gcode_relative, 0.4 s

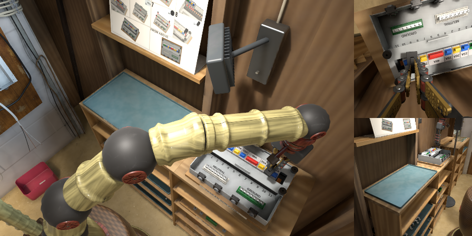R 562 -438 174, 12 3 -99, 28 96 7, 7. Base. Camera 67 -388 919, 51 35 -79, 55 -83 -1

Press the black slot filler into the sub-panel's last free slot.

G91 G1 X24.6 Y-37.6 Z-21.9 A0.3 B5.3 C9.5 S0.0
